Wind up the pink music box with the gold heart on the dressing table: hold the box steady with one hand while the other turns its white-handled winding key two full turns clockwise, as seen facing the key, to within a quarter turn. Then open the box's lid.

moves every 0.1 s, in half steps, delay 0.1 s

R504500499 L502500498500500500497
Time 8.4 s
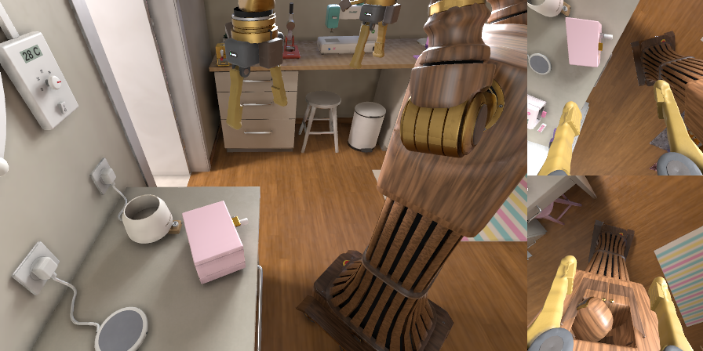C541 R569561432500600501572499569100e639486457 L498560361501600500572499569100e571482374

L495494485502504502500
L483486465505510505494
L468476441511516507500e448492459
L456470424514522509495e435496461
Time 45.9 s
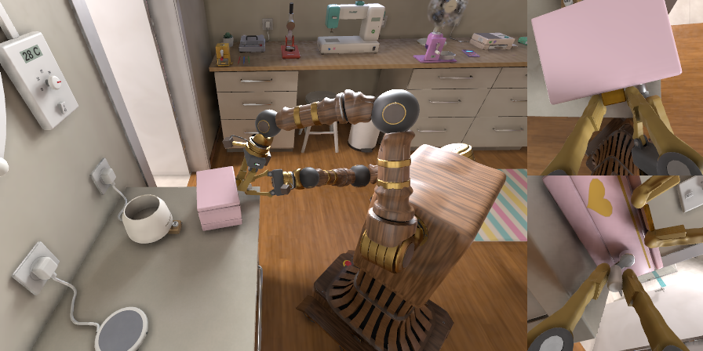C541 R482654414401504486488423562016e598681454 L481638402459591492481500598029e574569376

L489444495
L479432492500500504500
L469426491
L457424489499500506500
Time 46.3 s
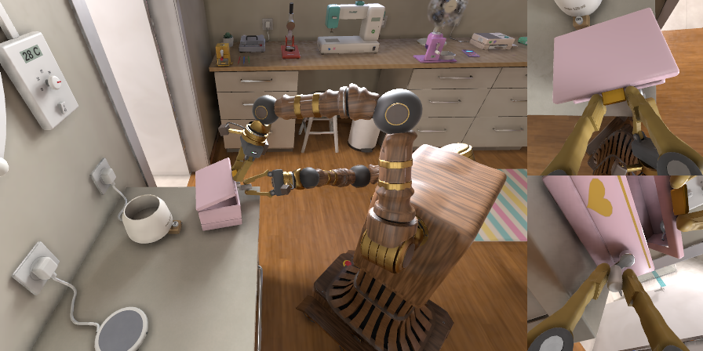C541 R482654414401504486488422562016e598681454 L476625401458590492480500598029e572568374

L446428486
L436434485499500506500
L428442482501500506500
L424454482501500506500
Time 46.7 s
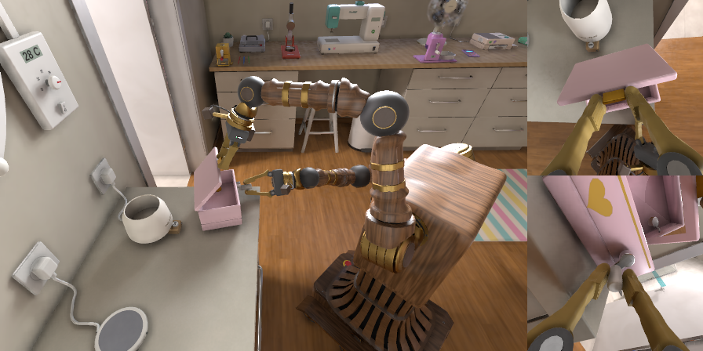C541 R482654414401504486488422562016e598681454 L466614399456589491480500598029e563568372

L421464480501500506500
L428476482499500506500
L436486483499500506500
L450494485
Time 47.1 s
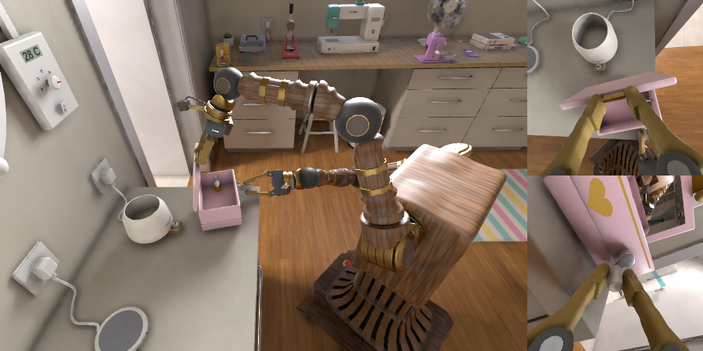C541 R482654414401504486488422562016e598681454 L453609396454588491480500598029e550571371

R501514494502500496510 L462498488500500504515
L477500492
hold
R502508498
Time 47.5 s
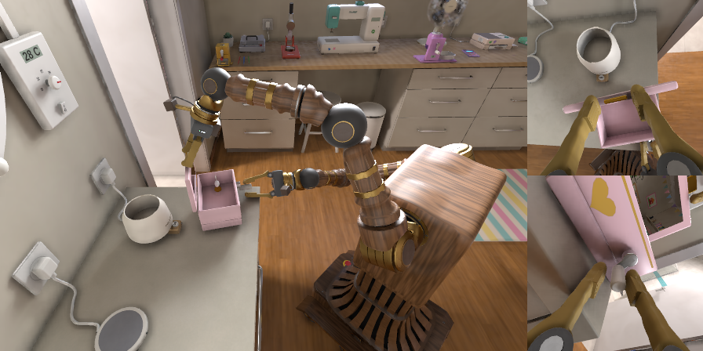C541 R482655414401505486487423562026e598681454 L447609395453588491480500598044e545573371

hold
R518506500e511514505 L516504498500500498500
R543504505502500500504e525534509 L538506500501500494500
R572500512e540550514 L560518494503500490500
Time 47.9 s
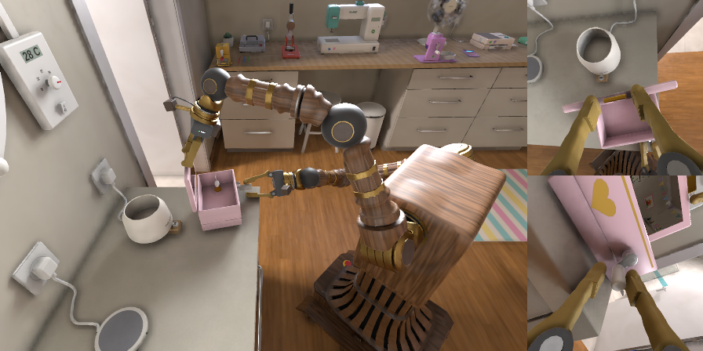C541 R485655414401505486487423562029e599683454 L449609395454588491480500598044e547573371

R591496520504500500540e551556521 L574532480502500486496
R598490532504498500540e556546536 L575552466504500483500
R600488548502500500540e563544541 L569566452504500481496
R592486552502500500540e561536540 L561572447504500481500
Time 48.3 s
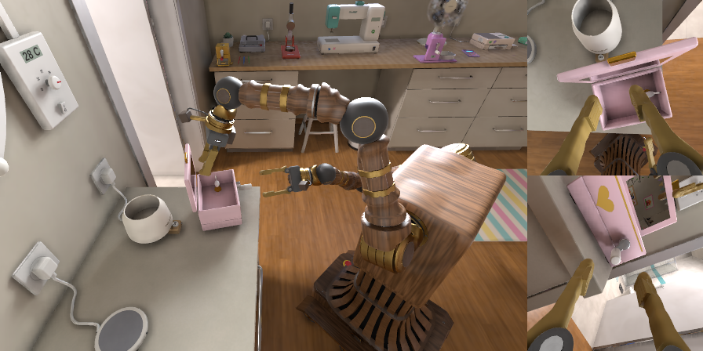C541 R501653420401505486487422562078e609693459 L462618390462592493480500598037e557568367

R577488546502500500522e552524539 L558574443504500481500
R552492531e536510532 L551568448502500482500
R528496515 L544556457502500486500
L529538471501500490500
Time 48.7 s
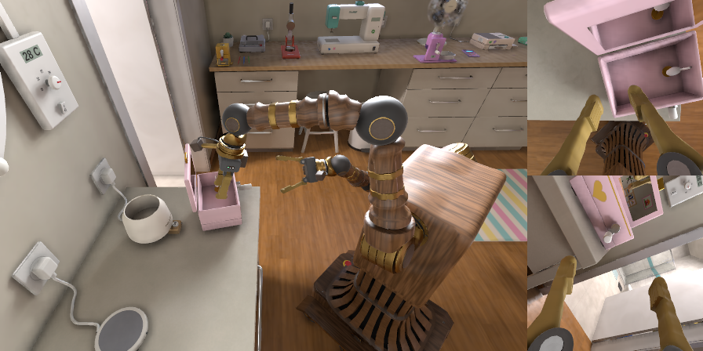C541 R512652427401505486487422562100e616697464 L471630381472596495480500598037e561565360

R502500500 L516518484
hold
hold
hold
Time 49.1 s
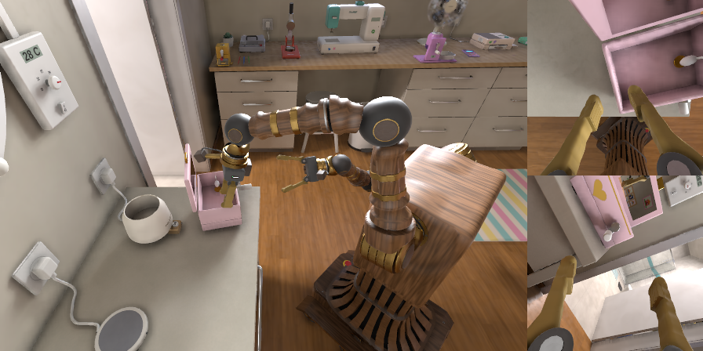C541 R512652427401505486487422561100e616697464 L473633379475597495480500598037e561565359

hold
hold
R504500498
hold
R504500496
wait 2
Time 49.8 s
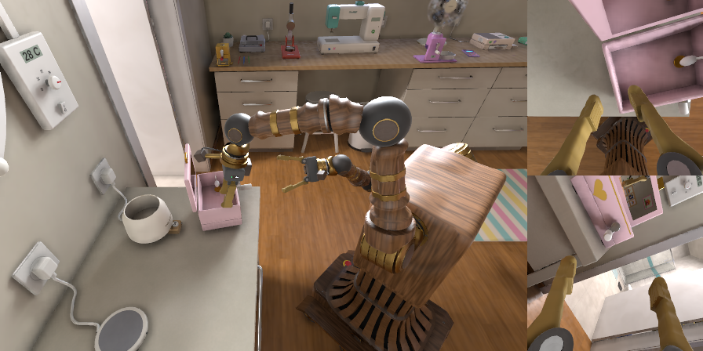C541 R512652427401505486487422561100e616697464 L473633379475597495480500598037e561565359

R502498498
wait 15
L498518496
L494538497
L489554495
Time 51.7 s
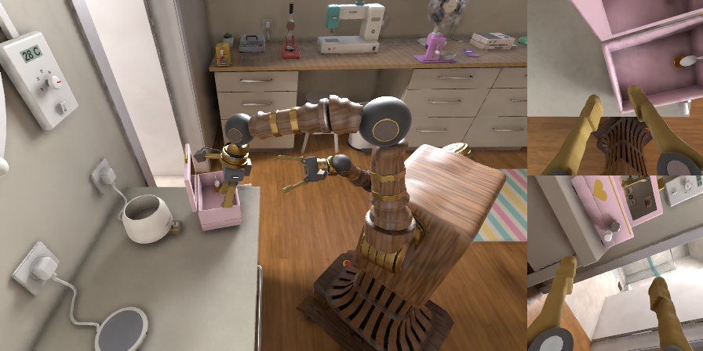C541 R512652427401505486487422561100e616697464 L472634379475597495480500598037e560565360

L487558495
L489554495
L491548495
L496530496
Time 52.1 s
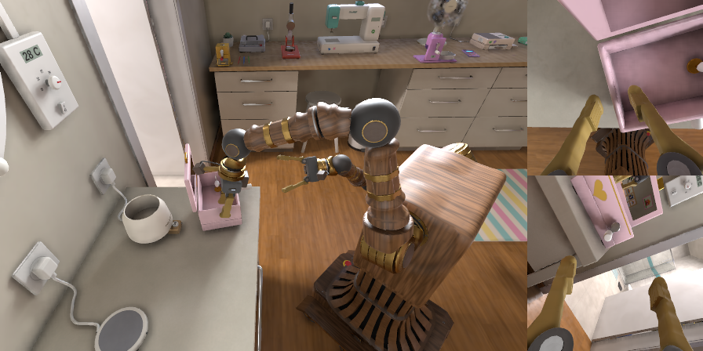C541 R512652427401506486487422561100e616697464 L470645379475597495480500598037e555567361

hold
hold
L502498498500500500463
hold
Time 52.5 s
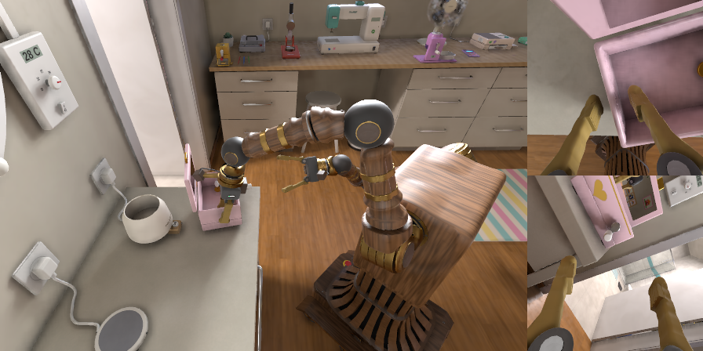C541 R512652427401505486487422561100e616697464 L469648379475597495480500598037e554567361

hold
hold
hold
hold
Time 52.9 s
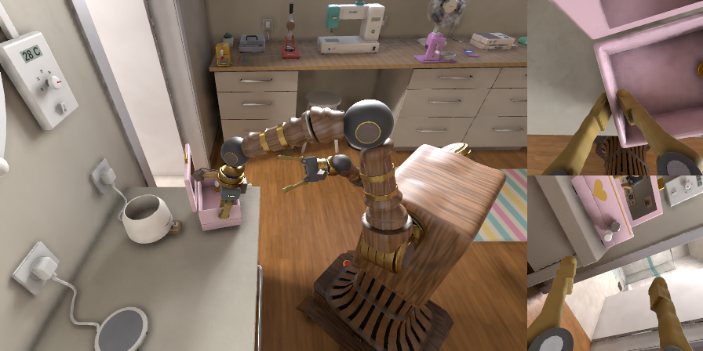C541 R512652427401505486487422561100e616697464 L469648379475597495480500598006e554567361

L502496496
L504496481500496500500
L506498461500494500500
L509498435500490500500
L511498414500488500500
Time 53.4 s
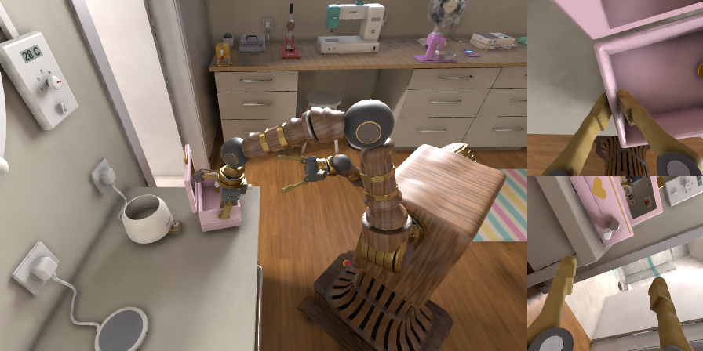C541 R512652427401505486487422561100e616697464 L469648376475597495479500598006e555566359

L512498402498486500500
L511496398500486502500e491500487
L513496396500486502500e490504503
L513496396500486500500e488506517
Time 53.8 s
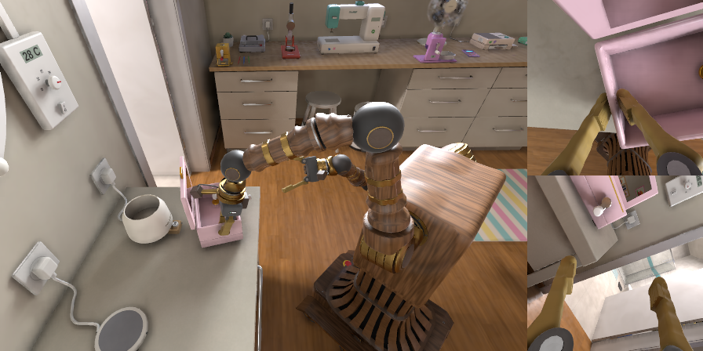C541 R512652427401505486487422561100e616697464 L471648360475597494472499596007e557565353

L512496404498486500500e483508530
L510496410498486500500e479510532
L510496424498488500500e476512537
L508496443498490502500e475512533
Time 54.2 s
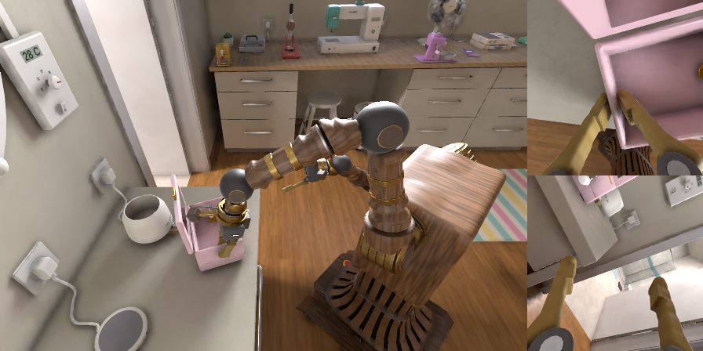C541 R512652427401505486487422561100e616697464 L473648343476597492465500594007e557565355

L506494461e477512529
L504494479498496502529
hold
hold
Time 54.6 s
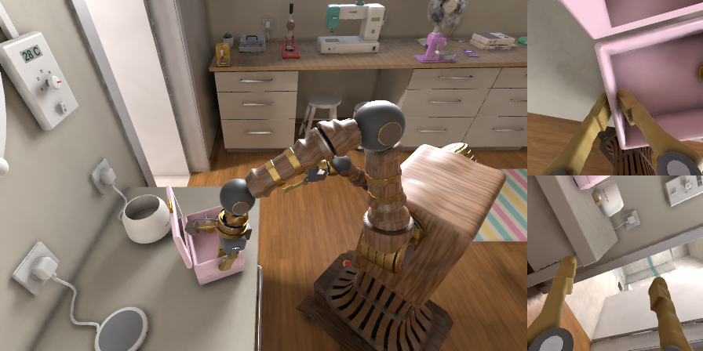C541 R512652427401506486487422561100e616697464 L473648338476597490463500593012e557565356

hold
hold
hold
L502494498
L508472499e492510533
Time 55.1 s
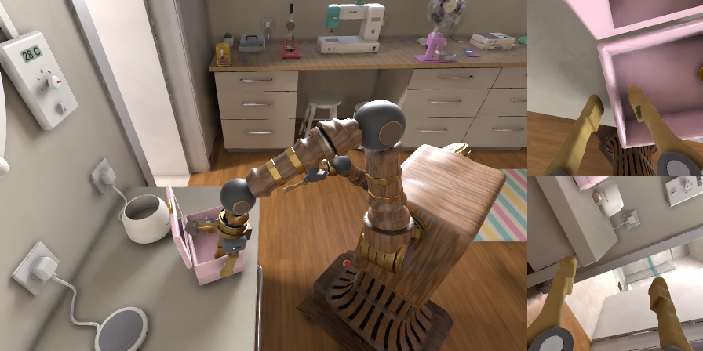C541 R512652427401505486487422561100e616697464 L473648338476597490462500593036e557565357

L520446500500500500522e506510554
L550438495e528510569
L579444483500500500540e546510571
L603462471502500500533e559512566
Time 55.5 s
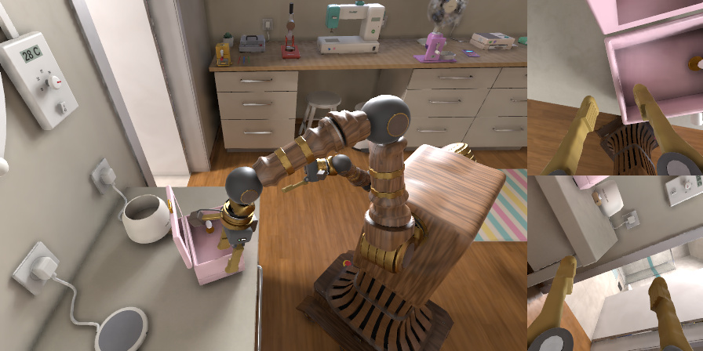C541 R512652427401505486487422561100e616697464 L481638337476596490462500593070e565565365

L613478466502500500530e563512558
L603490467e550516553
L585494471e530520553
L552498480e507518544
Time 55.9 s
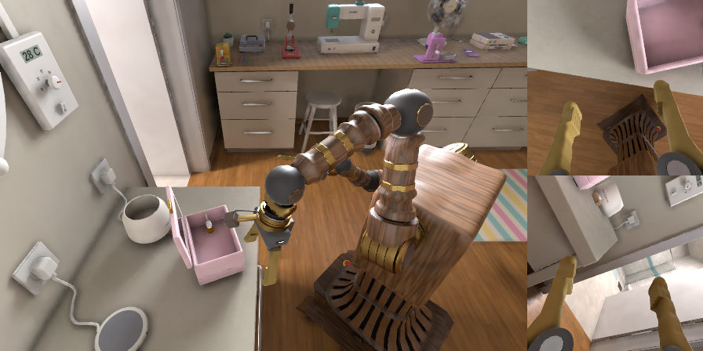C541 R512652427401505486487422561100e616697464 L499635332475596491463499593100e578567372

Le491512529
L508500495
hold
hold
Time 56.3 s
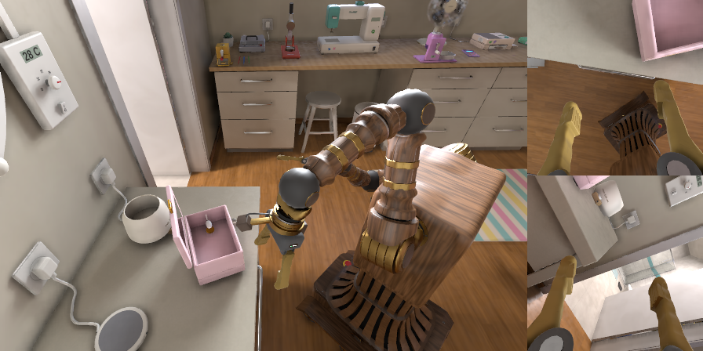C541 R512652427401505486487422561100e616697464 L502635331476597491462499593100e579568374

hold
hold
hold
hold
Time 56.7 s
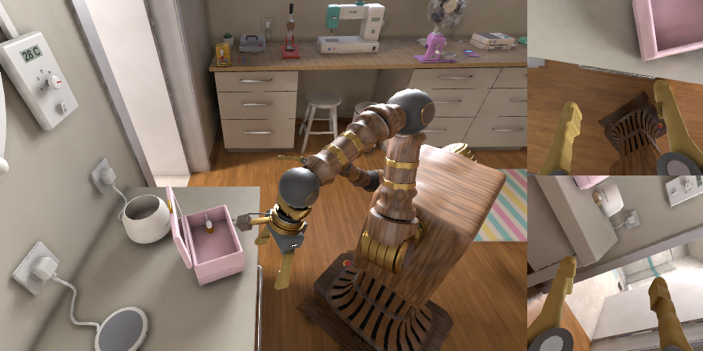C541 R512652427401505486487422561100e616697464 L502635331476597491462499593100e579568374

L502498498
hold
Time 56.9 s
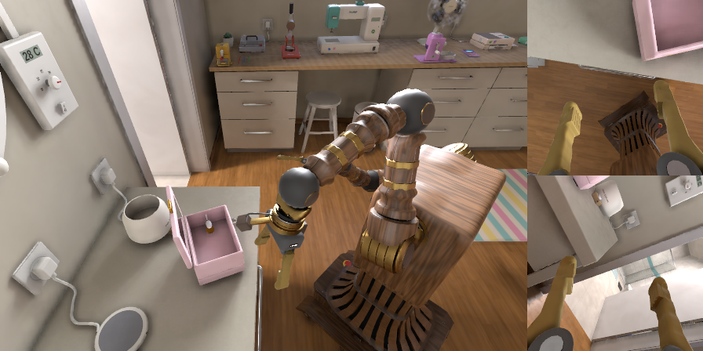C541 R512652427401505486487422561100e616697464 L502635331476597491462499593100e579568374

hold
hold
hold
hold
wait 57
done
